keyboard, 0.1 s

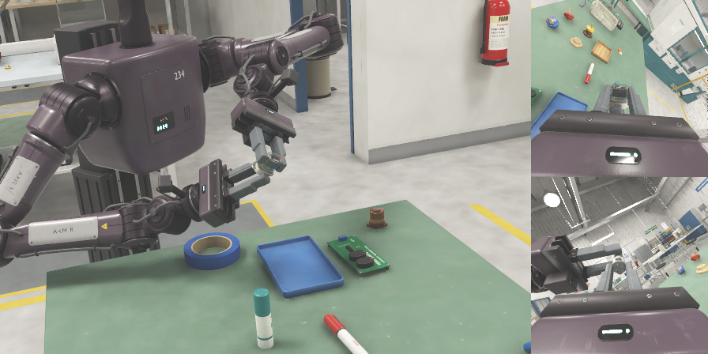R -38 406 1045, 87 -44 -24, 3 51 -86, 22. L -19 381 1038, 12 38 -92, -76 -55 -33, 30. Camera 620, -3 37 93, 100 7 0

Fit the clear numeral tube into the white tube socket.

R> x22 L> f1 x30
